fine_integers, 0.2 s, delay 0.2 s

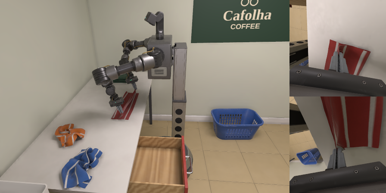R 317 -209 863, -31 1 -95, 95 -3 -31, 2. L 354 241 862, -33 1 -95, 94 -4 -33, 3. Base. Camera -68 1600 1723, 14 -88 -46, -99 -14 -4
31723,-20935,86336,-20862,-20146,3132,228,35379,24088,86202,-20785,-20037,3416,271,0,0,0

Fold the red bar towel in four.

30311,-21000,83240,-20702,-19976,3474,25,34217,24245,83249,-20635,-19926,3534,0,14,0,0
